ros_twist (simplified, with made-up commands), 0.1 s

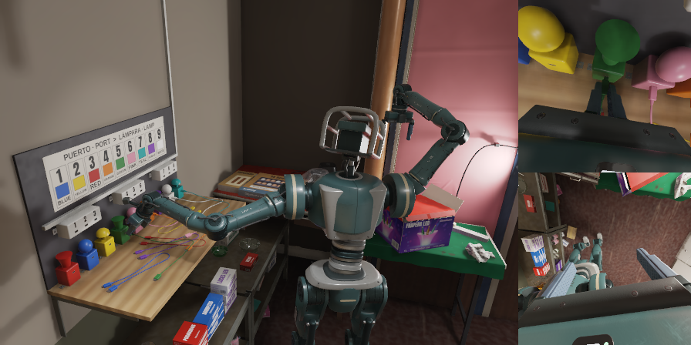R 304 -285 415, 0 0 -100, 0 -100 0, 110. L 115 894 60, 20 56 -80, 94 -34 0, 12. Base. Camera -1227 399 827, 94 -4 -35, -4 -100 0

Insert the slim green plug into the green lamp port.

right_twist: {linear: {x: 0.000, y: 0.000, z: 0.000}, angular: {x: 0.00, y: 0.00, z: 0.00}}
right_gripper: {position: 0.110}
left_twist: {linear: {x: 0.002, y: 0.020, z: -0.004}, angular: {x: 0.00, y: 0.00, z: 0.00}}
left_gripper: {position: 0.000}
cmd_vel: {linear: {x: 0.000, y: 0.000}, angular: {z: 0.00}}
